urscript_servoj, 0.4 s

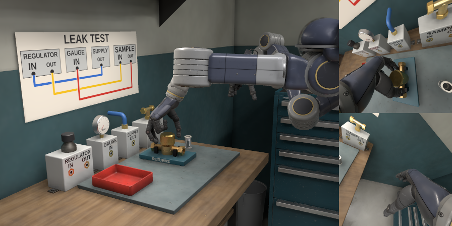R joints -48 62 43 96 -43 -98 -15, 549 -86 185, 0 0 -100, 100 0 0, 96, tips 15 -12 123, 21 106 124, 4 106 125, -13 107 122, -28 104 102. L joints 44 93 -97 81 69 -83 90, 567 288 90, -13 -16 -98, -61 -76 21, 63, tips 15 -8 125, 24 -85 126, 7 -86 126, -10 -40 64, -22 -40 57. Torso joints 575. Base. Camera -306 997 427, 75 -62 -22, -64 -77 -2
servoj([-0.8357, 1.0735, 0.7517, 1.6697, -0.7494, -1.7104, -0.2698]) # right
rq_move(0) # right
set_thumb([0.015, -0.012, 0.123]) # right
set_index([0.021, 0.106, 0.124]) # right
set_middle([0.004, 0.106, 0.125]) # right
set_ring([-0.013, 0.107, 0.122]) # right
set_little([-0.028, 0.104, 0.102]) # right
servoj([0.7755, 1.6176, -1.6855, 1.4079, 1.1973, -1.4552, 1.5697]) # left
rq_move(88) # left
set_thumb([0.015, -0.008, 0.125]) # left
set_index([0.024, -0.085, 0.126]) # left
set_middle([0.007, -0.086, 0.126]) # left
set_ring([-0.010, -0.040, 0.064]) # left
set_little([-0.022, -0.040, 0.057]) # left
set_torso([0.575])
set_base([0.000, 0.000, 0.0000])

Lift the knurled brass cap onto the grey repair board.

servoj([-0.8329, 1.0795, 0.7490, 1.6674, -0.7522, -1.7139, -0.2716]) # right
servoj([0.9201, 1.5783, -1.6308, 1.4299, 1.3472, -1.1458, 0.6007]) # left
rq_move(90) # left
set_index([0.024, -0.086, 0.126]) # left
set_ring([-0.010, -0.040, 0.065]) # left
set_little([-0.021, -0.040, 0.059]) # left
set_torso([0.572])
set_base([0.000, 0.000, -0.0001])
